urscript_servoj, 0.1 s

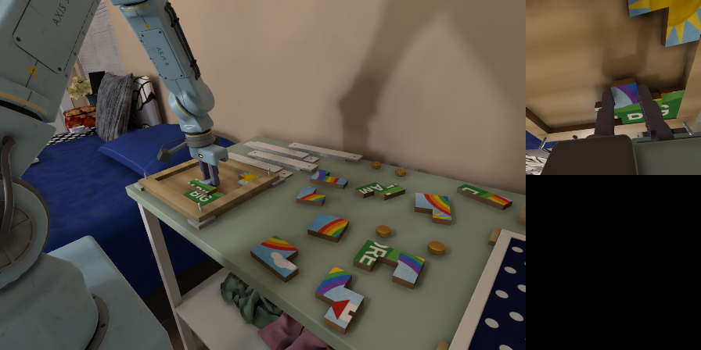R joints -27 37 1 116 -9 30 22, 466 215 38, 1 0 -100, 0 -100 0, 28. Torso joints 472. Base. Camera 119 -381 341, 60 67 -42, 71 -70 -10
servoj([-0.4765, 0.6523, 0.0166, 2.0214, -0.1655, 0.5310, 0.3801])
rq_move(156)
set_torso([0.472])
set_base([0.000, 0.000, 0.0000])

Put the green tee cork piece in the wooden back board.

servoj([-0.4787, 0.6624, 0.0158, 2.0238, -0.1618, 0.5170, 0.3854])
rq_move(183)
